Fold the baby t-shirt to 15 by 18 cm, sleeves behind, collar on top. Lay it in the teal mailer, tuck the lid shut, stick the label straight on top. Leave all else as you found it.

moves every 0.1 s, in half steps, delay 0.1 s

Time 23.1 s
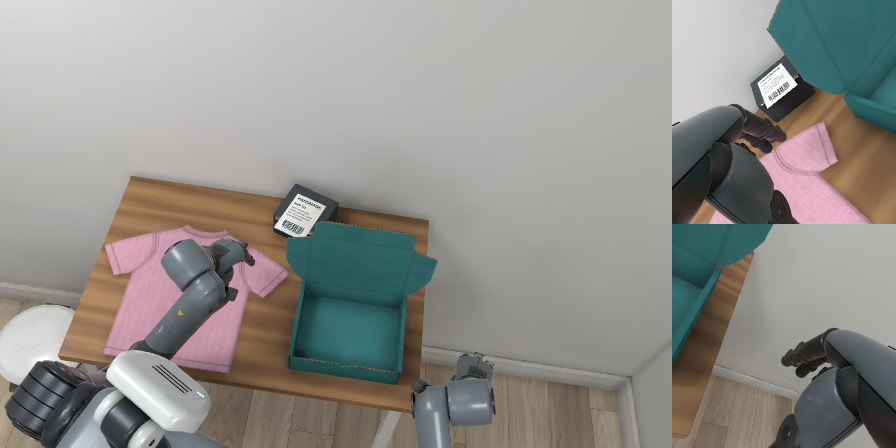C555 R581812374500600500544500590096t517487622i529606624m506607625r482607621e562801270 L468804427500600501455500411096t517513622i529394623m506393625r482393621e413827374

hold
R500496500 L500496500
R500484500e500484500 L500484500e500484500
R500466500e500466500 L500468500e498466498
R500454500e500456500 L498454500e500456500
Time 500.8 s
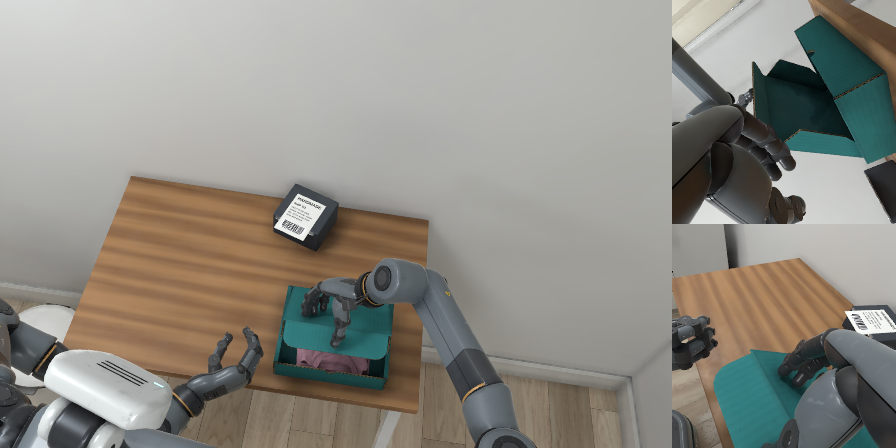C555 R514793396475589463447519583073t517502623i528591625m506591625r483592621e575739315 L473800393515510598403519513025t517474623i525433625m506432625r486432621e363767381

L486470536466514497500
L489470541464514496500
L490470545466514497500e456418495
L491472549466514497500e461418491
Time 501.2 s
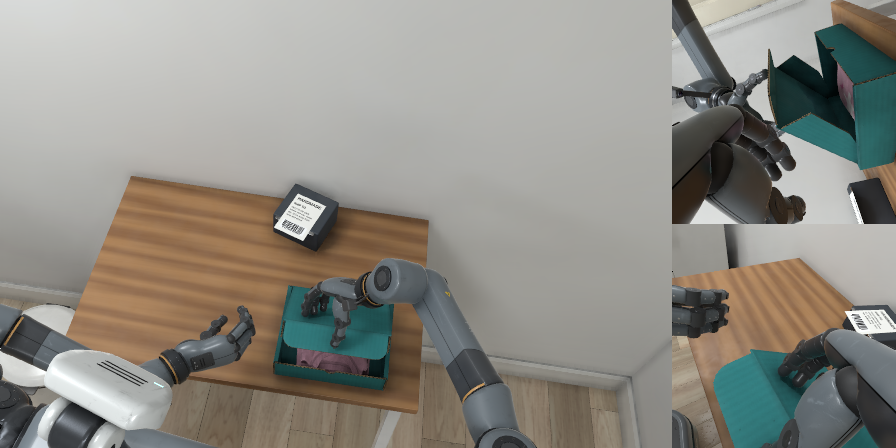C555 R514793397475589463447519583073t517502623i528591625m506591625r483592621e575739315 L471794401525534591405525517025t517474623i525433625m506432625r486432621e353750380

L495478550464514496500
L499484551464514496500
L501490553464516496500
L506498559466516497500
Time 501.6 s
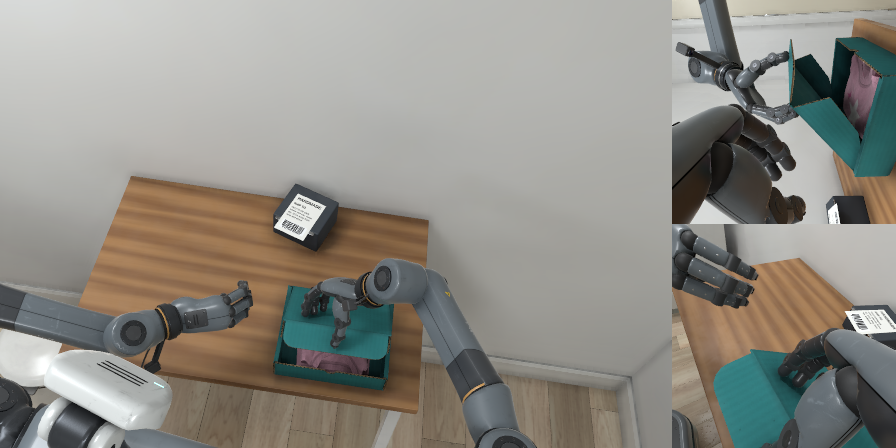C555 R514793396475589463447519583073t517502623i528591625m506591625r483592621e575739315 L470791410534554577407531519025t517474623i525433625m506432625r486432621e348740379

L509506563466514497500
Rm500500499 L514516568464514498500
L514524575464514498500
L516528575464514496500
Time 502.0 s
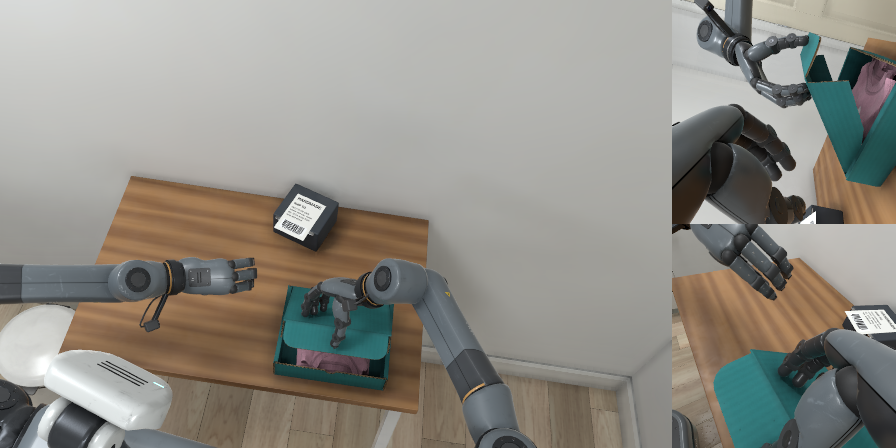C555 R514793396475589463447519583073t517502623i528591625m506591624r483592621e575739315 L473793426543573553410538520025t517474623i525433625m506432625r486432621e351750379

L520530570466514495500
L523530562466514497500
Rm500500501 L523530554466514497500
L522526540470512498500
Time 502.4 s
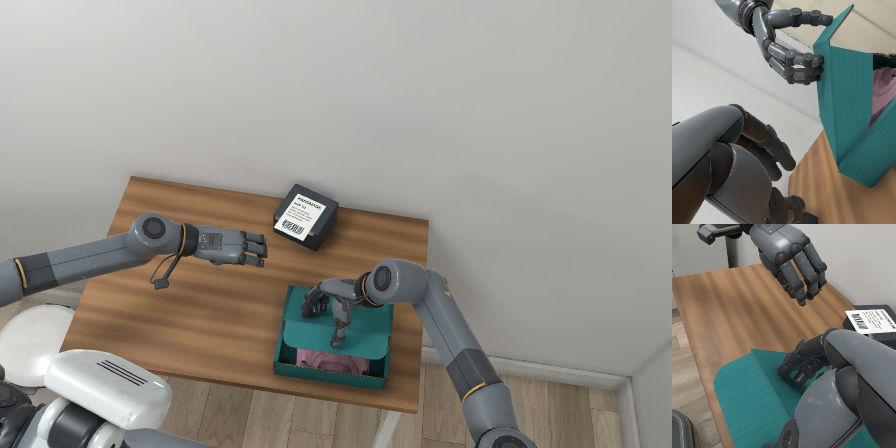C555 R514793396475589463447520583073t517502623i528591625m506591624r483592621e575739315 L477799438549582529413545518025t517474623i525433625m506432625r486432621e361758384

L523524525474510498500
R498500498 L530522513480506500500
L538520504488504499500
L549518502492504498500
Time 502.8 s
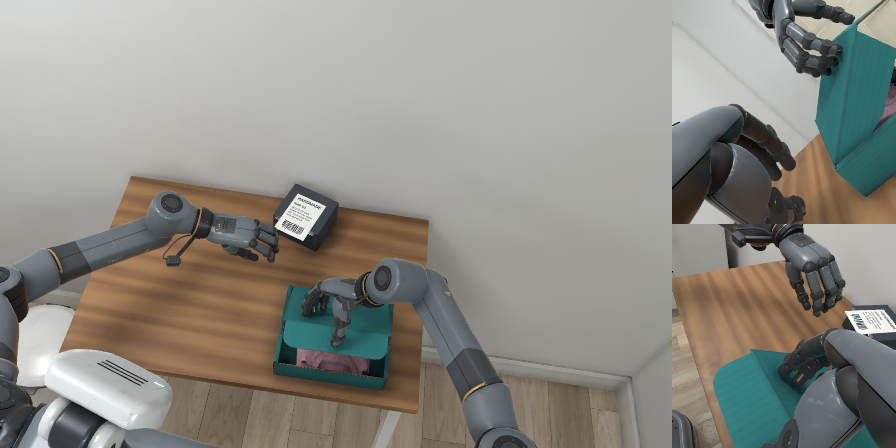C555 R514793396475589463447519583073t517502623i528591625m506591625r483592621e575739315 L484805444552585506415550515025t517474623i525433625m506432625r486432621e378762390

L557520502492502500500
L562518499492502500500
L562518497492504500500
L558518498492504498500
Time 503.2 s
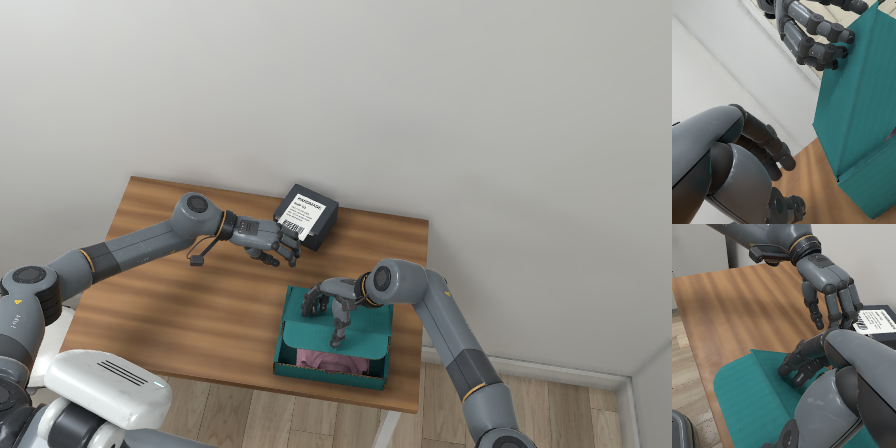C555 R514793396475589463447519583073t517502623i528591625m506592625r483592621e575739315 L495809444552585500416552514025t517474623i525433625m506432625r486432621e389764391

L552520497492502498500
L542520495494502501500
L534520495
L528520496498500500500
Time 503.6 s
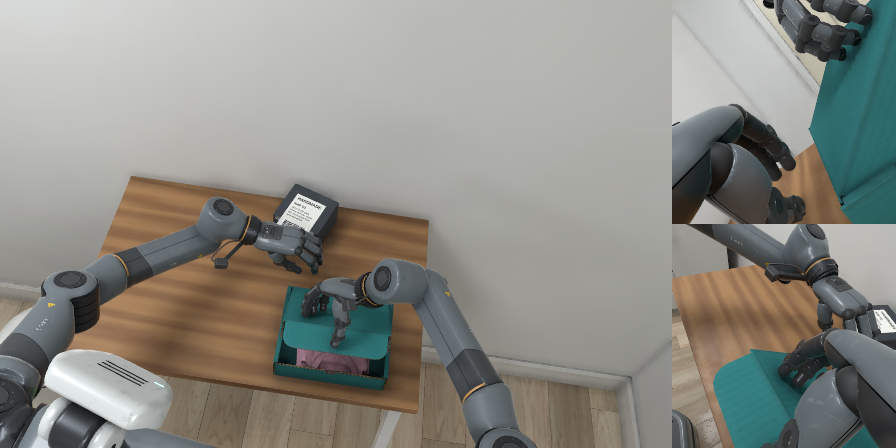C555 R514793396475589463447519583073t517502623i528591625m506592625r483592621e575739315 L507814443553585493416553513025t517474623i525433625m506432625r486432621e405766390

L522520494
L513512497
hold
hold
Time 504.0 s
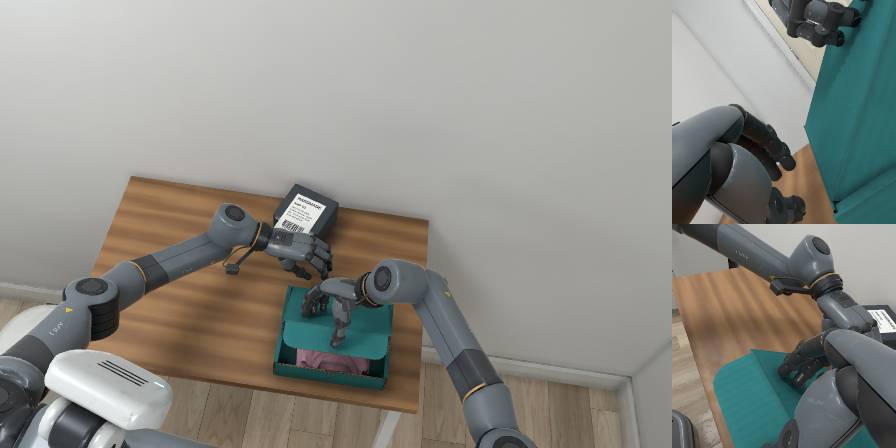C555 R514793396475589463447519583073t517502623i528591625m506592625r483592621e575739315 L512817442553585492416553513025t517474623i525433625m506432625r486432621e412768388

hold
L508508493
L517518489
L519522488
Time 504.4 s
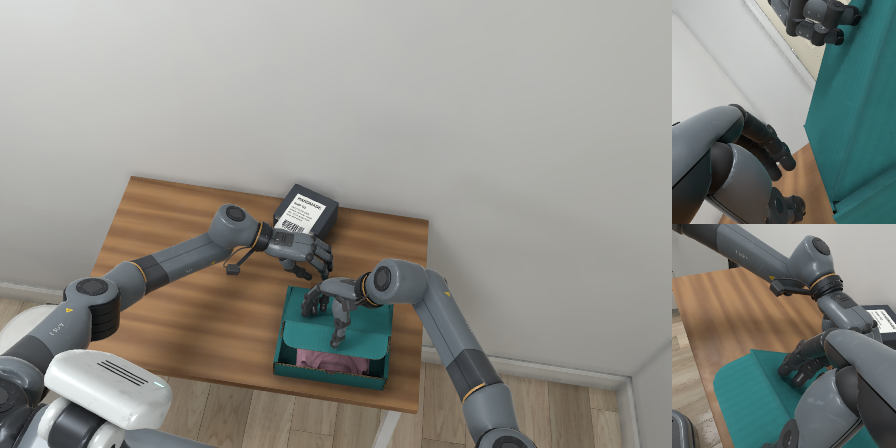C555 R514793396475589463447519583073t517502623i528591625m506592625r483592621e575739315 L512818441553585492416553513025t517474623i525433625m506432625r486432621e413768388

L515522489
L511522488
L509520488
L506512493
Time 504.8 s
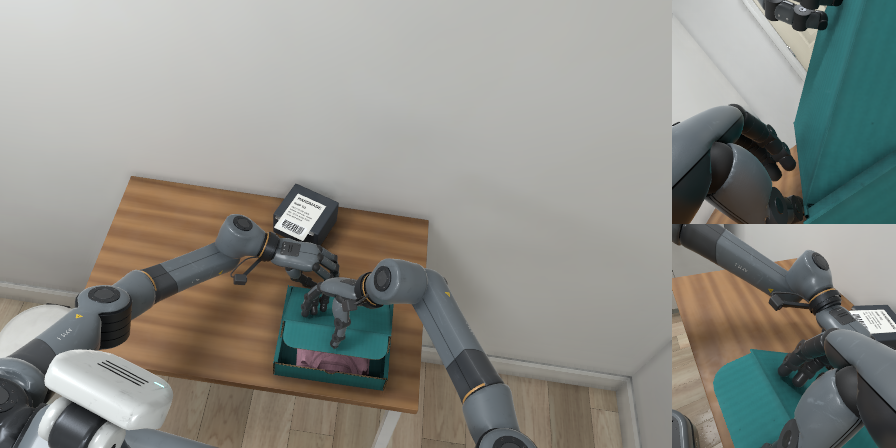C555 R514793396475589463447519583073t517502623i528591625m506592625r483592621e575739315 L516823439553585492416553513025t517474623i525433625m506432625r486432621e418770385

hold
L500500500
hold
Rm500499499
hold
R500502500502500500500
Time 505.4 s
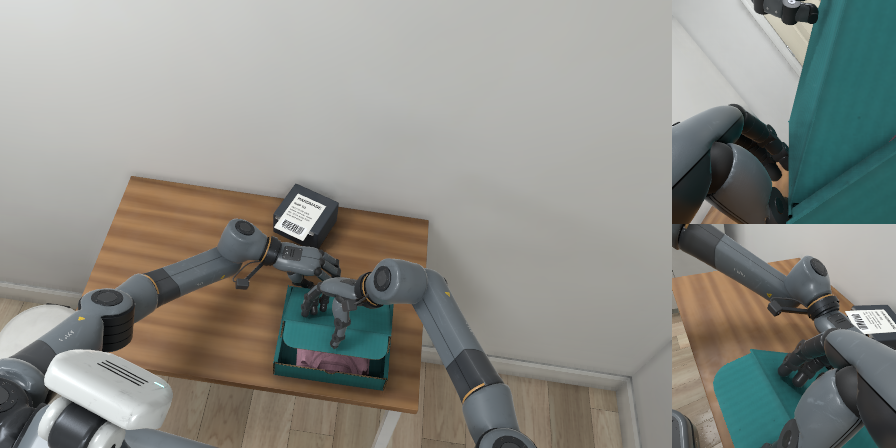C555 R514793396475589463447519583073t517502623i528591625m506591624r483592621e575739315 L517825438553585492416553513025t517474623i525433625m506432625r486432621e418771385

R500506498507502504500
R502510498513506505500
R505510497513506505500m500501501
R503508497511504505500t499501501
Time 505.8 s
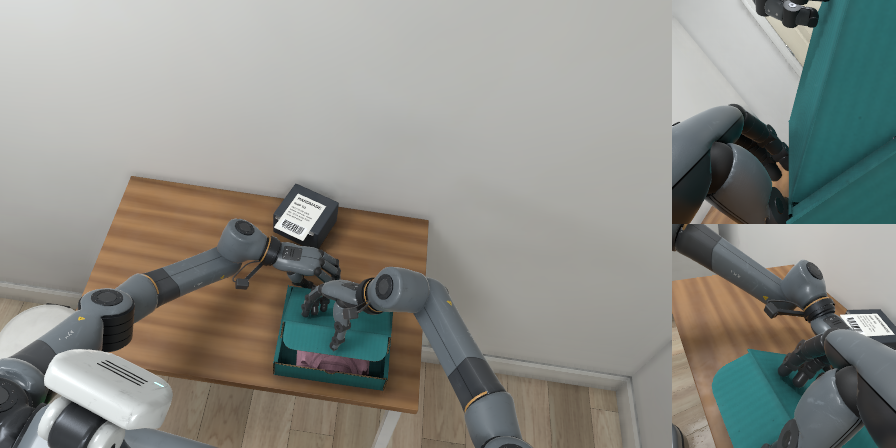C555 R514795396471591471449512585073t518501623i528591625m506591624r483592621e576739311 L516825438553585492416553513025t517474623i525433625m506432625r486432621e418771385

R502510498511504505500
R502510500511504505500
R502510500509504504500t499502500
R503510503509502504500
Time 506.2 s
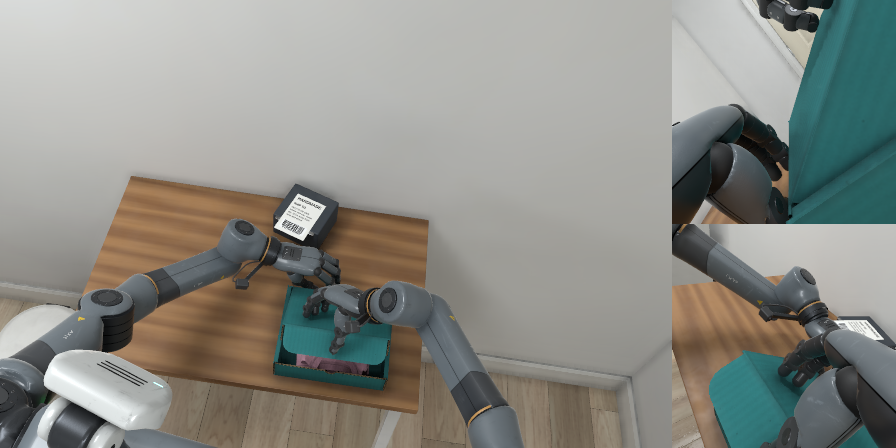C555 R515796396468592478452504588074t518500624i528591625m506592625r483592621e576739306 L516825438553585492416553513025t517474623i525433625m506432625r486432621e418771385

R503510503507502504500t498503500
R502510502507502504500
Rt498504500
R500504502
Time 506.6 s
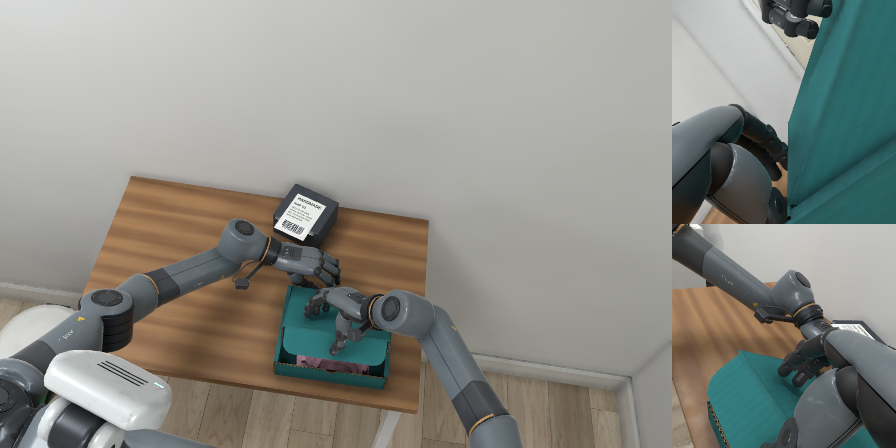C555 R515798397466592483453499588074t518501624i528591625m506592625r483592621e576740304 L516825438553585492416553513025t517474623i525433625m506432625r486432621e418771385

Rt498504500
hold
Rt497505500
R502506502504500499500
